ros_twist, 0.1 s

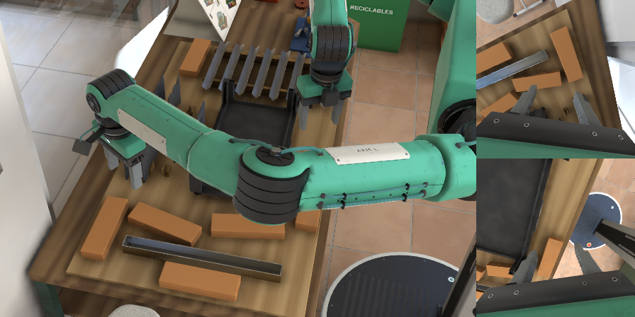R 377 42 173, 0 0 -100, -83 -56 0, 67. L 718 331 181, 0 -1 -100, 88 -48 0, 66. Base. Camera 252 1129 1121, 19 -68 -71, -96 -29 2

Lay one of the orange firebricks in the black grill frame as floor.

right_twist: {linear: {x: -0.020, y: 0.136, z: -0.070}, angular: {x: 0.00, y: -0.01, z: -0.62}}
right_gripper: {position: 0.067}
left_twist: {linear: {x: 0.073, y: 0.039, z: -0.103}, angular: {x: -0.01, y: 0.01, z: 0.68}}
left_gripper: {position: 0.066}
cmd_vel: {linear: {x: 0.000, y: 0.000}, angular: {z: 0.00}}
